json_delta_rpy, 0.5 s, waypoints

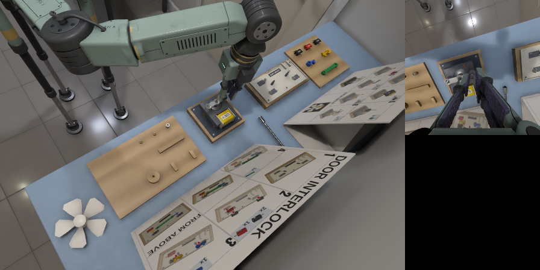R 688 406 95, 0 0 -100, 7 100 0, 12. Camera 979 96 642, -32 31 -90, 42 89 16

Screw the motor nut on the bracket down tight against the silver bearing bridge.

{"arm": {"position": {"x": 0.3, "y": -1.4, "z": -6.4}, "rotation": {"roll": 0.1, "pitch": 0.0, "yaw": 34.4}}}
